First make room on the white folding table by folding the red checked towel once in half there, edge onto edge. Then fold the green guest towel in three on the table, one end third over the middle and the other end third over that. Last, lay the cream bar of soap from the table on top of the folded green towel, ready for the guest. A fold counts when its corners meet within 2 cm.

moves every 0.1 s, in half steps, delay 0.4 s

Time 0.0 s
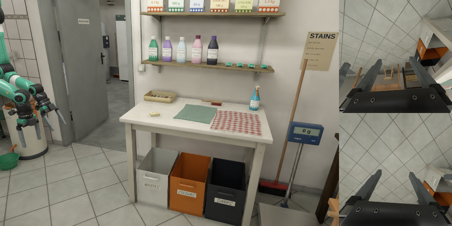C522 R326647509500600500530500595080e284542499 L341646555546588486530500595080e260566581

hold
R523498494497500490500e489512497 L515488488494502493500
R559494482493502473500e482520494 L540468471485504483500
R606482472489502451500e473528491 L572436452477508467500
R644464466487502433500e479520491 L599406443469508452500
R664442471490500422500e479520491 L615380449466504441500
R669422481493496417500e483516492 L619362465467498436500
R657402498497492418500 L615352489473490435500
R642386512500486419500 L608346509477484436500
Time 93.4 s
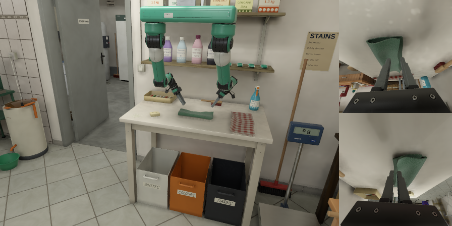C522 R591649669453587515469500405002e595585606 L540649681553583483531500595020e489590635

R499554502 L518546497
R502546499499500498500 L506534498502498499500
R504532499 L500520500
R504522499 L498512501
R508512498
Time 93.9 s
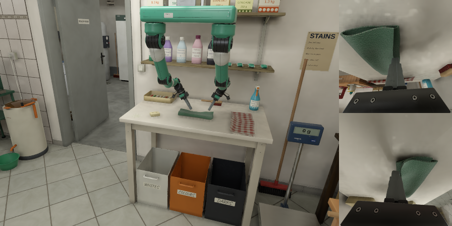C522 R587659673461591512472500404000e592582613 L552660680553583482531501595000e497587640

R512504497
R514502492 L500504500
R516502492
R514502492
R513496495 L500498500500500500510
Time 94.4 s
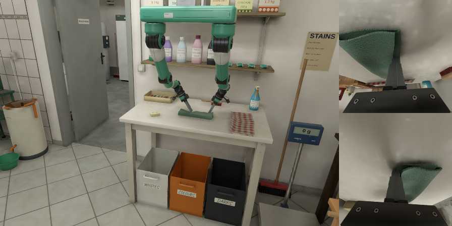C522 R588664673461592511472500404000e593579617 L553663680554583483530500595000e498586641

R510476497 L496480501
R508454500500500500510 L490460503500500500522
R508442498501502502506 L477448500
R508442492502502506511 L459446502501500502519
R512446482503504512500 L433450503
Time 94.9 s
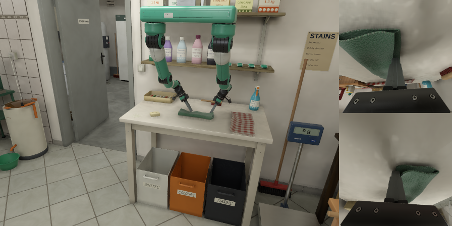C522 R591664672461592512472500404000e595579616 L553663680554582483530500595001e498586641

R518450475505506517510 L406452506500500500524
R522458467508508521500 L386458507
R522466465508508523500 L382466506
R516478473 L414478504
R507488486503502510500 L455490501
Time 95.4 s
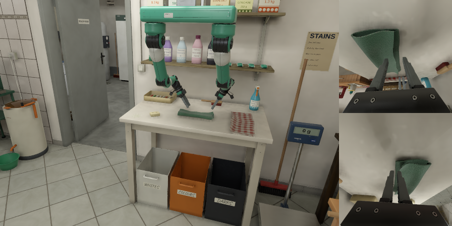C522 R593652670458590514470501405016e594583610 L545652681553583483530500595047e493589636

hold
R500500500
hold
R496502501499500498489
R476510502496500493500
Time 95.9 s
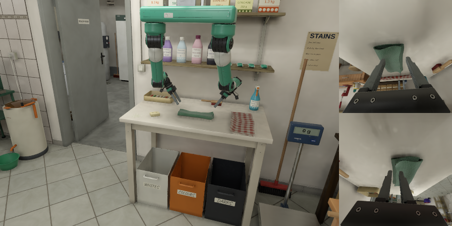C522 R596647665449584519466501406020e597586603 L527647682554583483530500595060e486591633

R453522502495500489480
R449534503495500487500 L498500501
R461544502
R483550505498500494500
R495556505
R503552505
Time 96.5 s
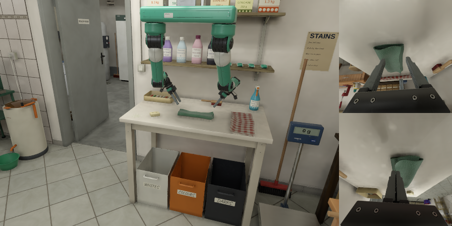C522 R593648665451585518466500406000e595587603 L527647682554583483530500595060e486591634

R509544504
R511532503
R511522501
R509512502
R508506500
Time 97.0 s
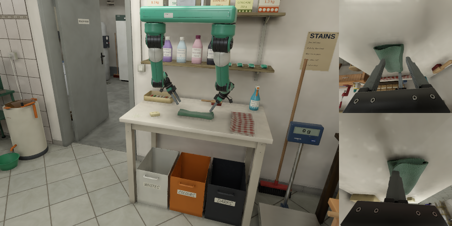C522 R589660666455588516466500406000e593586605 L526647682554583483530500595060e486591634

hold
R506500498
R506488500
R508472500500500500510
R510454499500500500507
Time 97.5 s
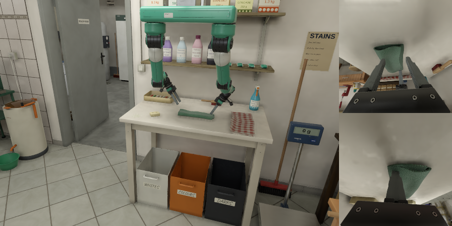C522 R590663667455588517466500406000e594585607 L526647682554583483530500595060e486591634

R513442495501500504520
R521430484503500510500
R527428478506500515500
R524446481
R512472489
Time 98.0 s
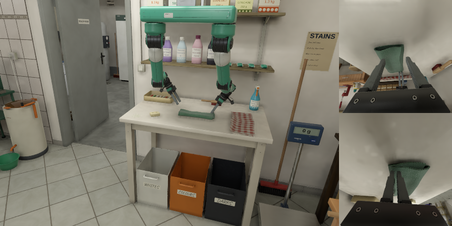C522 R592658667455588517466501406004e594586605 L526647682554583483530500595060e486591634

hold
R500498500
hold
hold
hold
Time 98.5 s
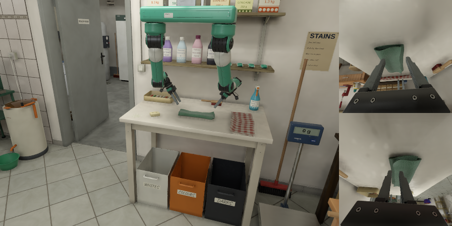C522 R596647663449584519466501406020e596587602 L527647682554583483530500595060e486591634

R490502501498516499504
R481502499497532497508
R471506499497546495500
R470508497497550495504
R473514499497548495500
R475518498497546495503
R479524499497536497500
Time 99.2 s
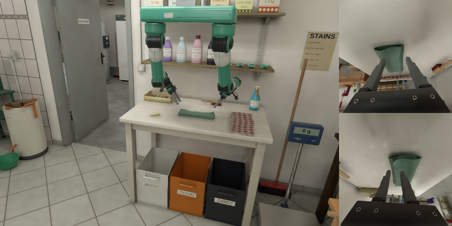C522 R594647663453585524456500410028e592590597 L526647682554583483530500595060e486591634

R485530500497526497500
R492544502498516499500
R496554501499508498504
R501556502
R502548501500500500503
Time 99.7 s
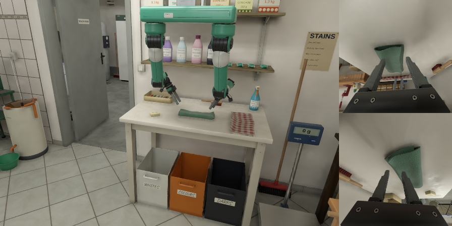C522 R589650663465587534430500428035e585594588 L526647682554583483530500595060e486591634

R505536503
R505524503500500500495
R503514503
R502508501
hold
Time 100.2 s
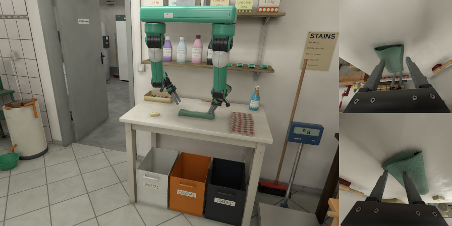C522 R588661664468588536426500433042e584594588 L526647682554583483530500595060e486591634

R502506499499500498493
hold
hold
hold
R502504499500500500505
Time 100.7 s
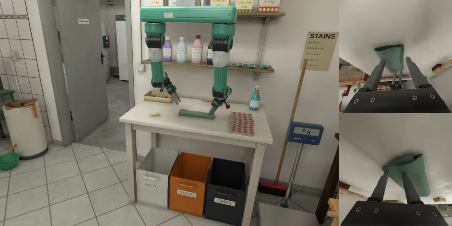C522 R589663664468588536426500433038e585594589 L526647682554583483530500595060e486591634

hold
R500506500
R497506497499500498500
R497506497499500498507
hold
hold
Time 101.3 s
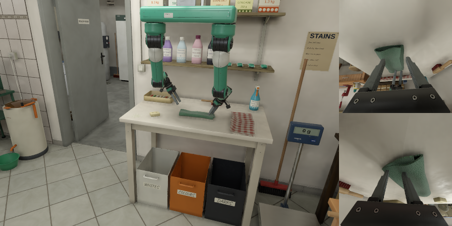C522 R589663664467587536426500433037e585594589 L527647682554583483530500595060e486591634

hold
R497502495500500500503
R497488497
R497470497
R501456496500494500500
R507448496501488502500
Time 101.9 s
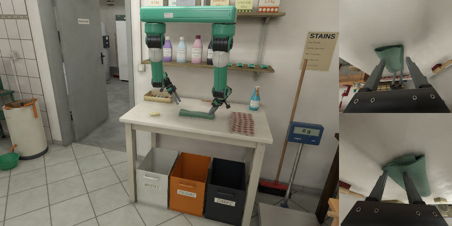C522 R589663665468587536425500433045e585594589 L527647682554583483530500595060e486591634

R519448493503478503500
R527448491506468507500
R532454489506462509500
R532460488506460509500
R522474490503472505500
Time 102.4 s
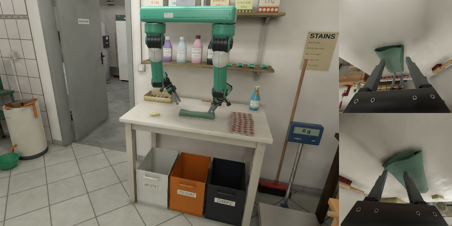C522 R589656664466587535428500431046e585594589 L526647682554583483530500595060e486591634

hold
hold
hold
R501500502500500500500
hold
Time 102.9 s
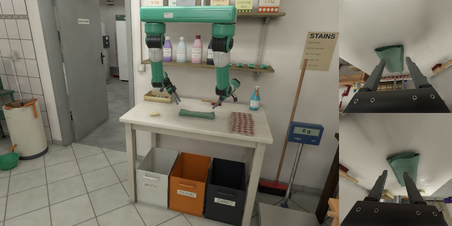C522 R595647662454584530446501416046e591591593 L527647682554583483530500595060e486591634

L495500497500498500504
R503494503501500502500 L465504484501484504500
R503488505501502502500 L430508469502468506507
R506484507501502504500 L404512457502456508500
R504482507 L397512453500452508503
R504482509503502503500 L397512453501452510500
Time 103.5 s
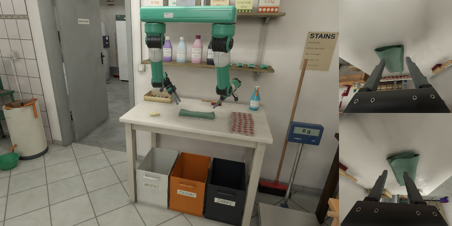C522 R596647662453584529448500415046e592591594 L525647682554583485528500596064e485592632

R504482509 L395512453499452511503
R506482507502504501500 L394514451499452511500
R506482509 L395512453498452509503
R506482509503502503500 L395512453498452509500
R504484509501502504500 L400512456496454509500
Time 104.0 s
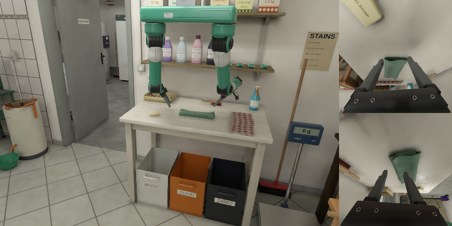C522 R597643663452582530447500415046e593590595 L506649673551586502498500600073e481596615

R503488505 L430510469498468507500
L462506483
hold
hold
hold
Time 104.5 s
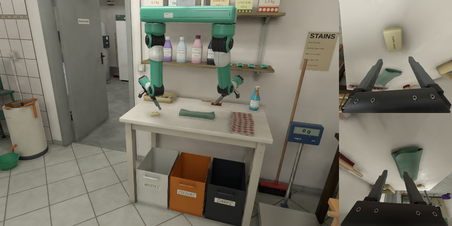C522 R598640665451581532445500416046e594590596 L484651663543589517463500593076e485596601

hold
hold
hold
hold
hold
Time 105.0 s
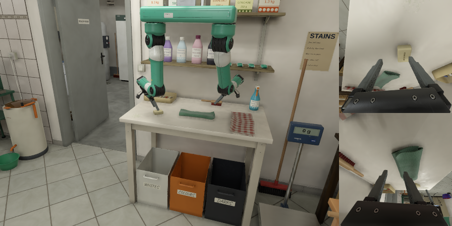C522 R598639665451581532445500417046e594590596 L481652662541589518460500591076e486596599

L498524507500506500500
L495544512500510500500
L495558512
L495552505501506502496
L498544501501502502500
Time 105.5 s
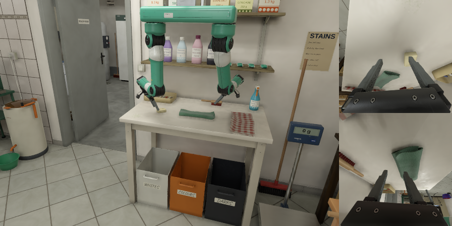C522 R598639665451581532445500417046e594590596 L481652662541589518460500592076e486596599

L500534500
L500522500
hold
hold
hold
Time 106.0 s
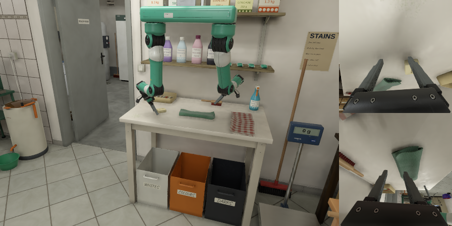C522 R598639665451581532445500417046e594590596 L480662663542590516465500593072e484597603

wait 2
L500466500500500500504
L503438503
L509436520500498500500
L524458543500496500500
L538480575499492498500
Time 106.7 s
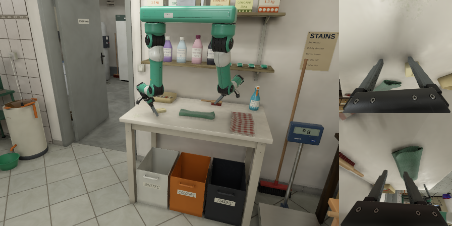C522 R598639665451581532445500417046e594590596 L480664663541590516464499593072e484597603

L549490593499490498500
L542496582499490498500
L529502556
L513516528500496500500
L505532511500498500496
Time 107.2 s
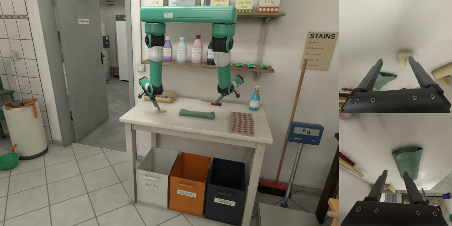C522 R598639665451581532445500417046e594590596 L484654672540590517461499592076e483597605

L501550502
L500558500
L499544498
hold
L500506500
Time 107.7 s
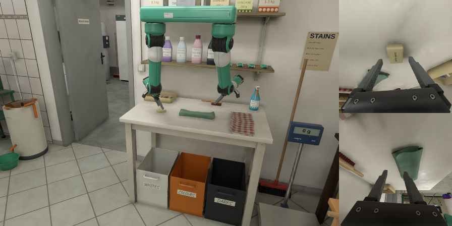C522 R598639665451581532445500417046e594590596 L489659681540590518458500591072e480596613

hold
hold
hold
hold
L502500501500502500482
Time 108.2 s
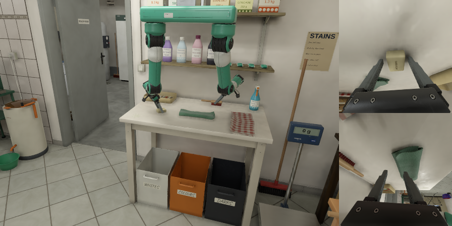C522 R598639665451581532445500417046e594590596 L489664681540590519458500591072e480596613

L505500503500502500464
L507502504500504500500
L509502504500504500469
L507500502
hold
L501498502
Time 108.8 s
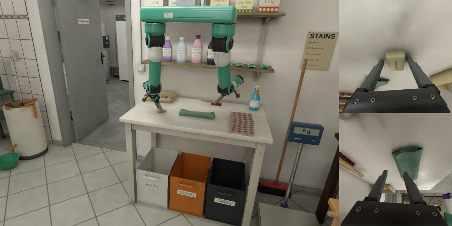C522 R598639665451581532445500417046e594590596 L490664681540590518458500591061e480596614

L500494500
L502480499
L506464498
L508454498500502500500
L508452498
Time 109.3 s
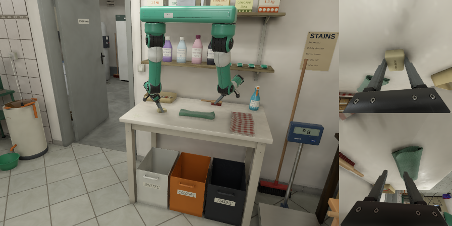C522 R598639665451581532445500417046e594590596 L491664682540590518460500592047e480596614

L506466498
hold
hold
hold
hold
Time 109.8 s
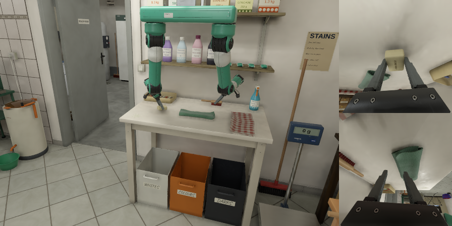C522 R598639665451581532445500417046e594590596 L492658682540590518461500592047e481596613

L537476492500508500500
L576454482500518500500
L611444475500524500500
L622450470499528498500
L628464468499528498500
L632478467499528498500
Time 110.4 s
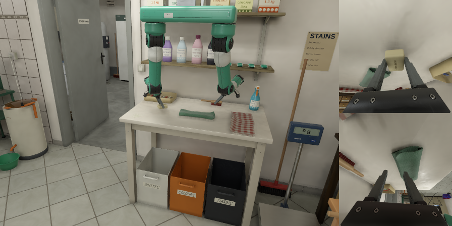C522 R598639665451581532445500417046e594590596 L493655681541590517461500592047e481596613

L635488469499528498500
L635494469499530498500
L635500469499530496500
L632508467499530498500
L630520468499528498500
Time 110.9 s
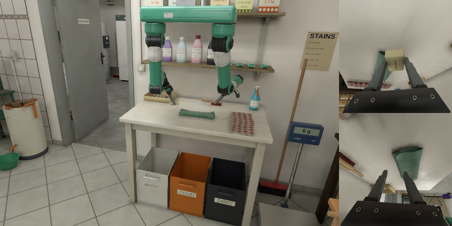C522 R598639665451581532445500417046e594590596 L521645675542590508482499598047e484596612

L622532470499526498500
L599542476499522498500
L570548484499516498500
L541548491
L522546496
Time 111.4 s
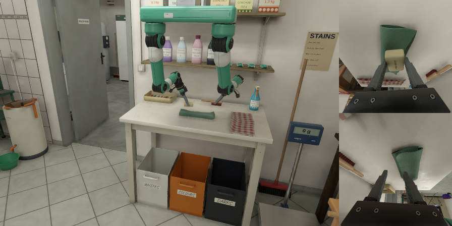C522 R598639665451581532445500417046e594590596 L550647668543590499503500600047e492595620

L510542499502502499500
L504540499
L500528500
L500514500
hold
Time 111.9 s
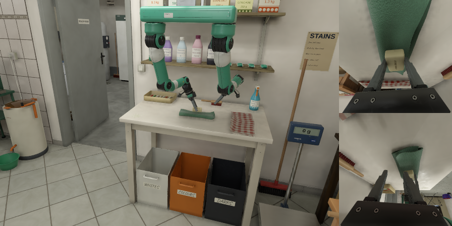C522 R598639665451581532445500417046e594590596 L562656665544590494512500599047e497593623

hold
hold
L498504499500500500510
L498504499500500500505
hold
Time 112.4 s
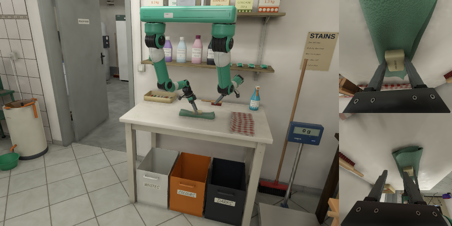C522 R598639665451581532445500417046e594590596 L563661665544590495513500599047e497593624

L499500498
hold
hold
L500500500500500500514
L500498500
L500498500500500500518
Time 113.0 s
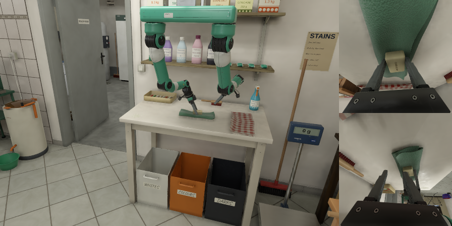C522 R598639665451581532445500417046e594590596 L562661665544590495513500599052e497593623

L500494500
L500490500
R500500500 L500464500
L500438500
L500418500
L500414500
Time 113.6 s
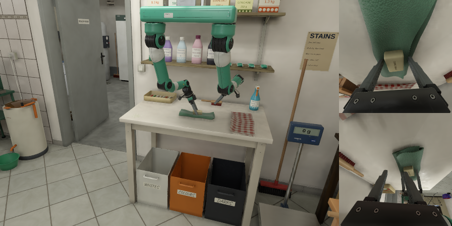C522 R598639665451581532445500417046e594590596 L562661665544590495513500599070e497593623

L502412499
L502416499
L502442499
L499470498
hold
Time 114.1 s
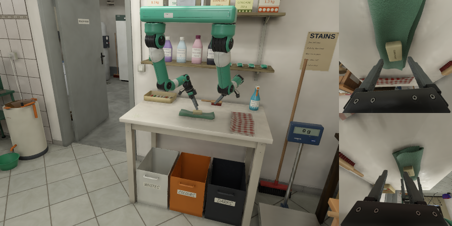C522 R598639665451581532445500417046e595590596 L562646665544590495513499599070e497593623

hold
hold
hold
hold
hold
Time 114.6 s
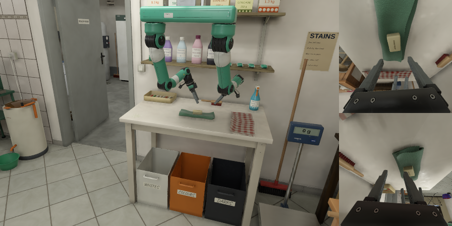C522 R598639665451581532445500417046e595590596 L562637665544590495513499599070e497593624

hold
hold
hold
hold
hold
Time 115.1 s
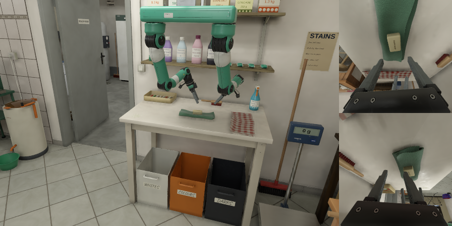C522 R598639665451581532445500417046e595590596 L562637665544590495513500599070e497593624

hold
hold
hold
hold
hold
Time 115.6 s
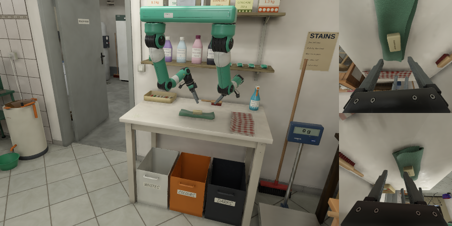C522 R598639665451581532445500417046e595590596 L562637665544590495513500599070e497593624

done
